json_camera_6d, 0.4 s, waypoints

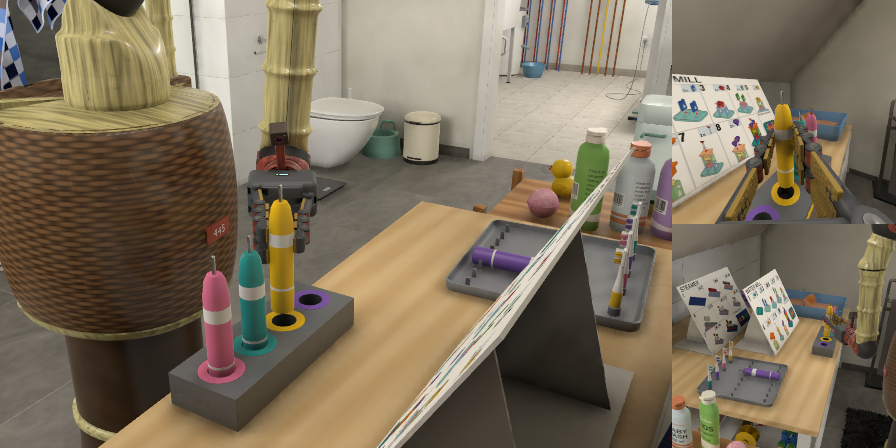R -63 17 777, 6 39 -92, -100 1 -6, 26. Base. Camera 1262, 0 -92 -39
{"arm": {"position": [-0.063, 0.017, 0.777], "rotation": [0.013, -0.919, -0.393, -0.998, 0.013, -0.064], "gripper": 0.026}, "base": [0.000, 0.000, 0.000]}

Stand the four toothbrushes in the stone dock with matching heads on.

{"arm": {"position": [-0.061, 0.029, 0.784], "rotation": [0.014, -0.920, -0.392, -0.998, 0.013, -0.064], "gripper": 0.015}, "base": [0.000, 0.000, 0.000]}
